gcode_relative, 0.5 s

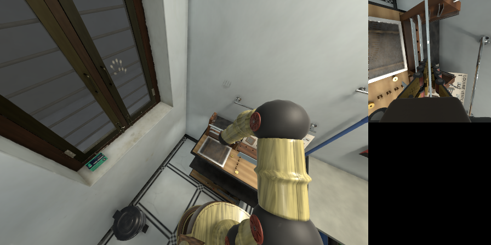R 658 4 267, 68 -22 -70, 66 -24 71, 5. Base. Camera 54 213 1055, 62 14 -77, 22 -97 0

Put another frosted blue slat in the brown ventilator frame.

G91 G1 X4.8 Y-2.0 Z-4.5 A0.0 B0.0 C0.0 S0.0
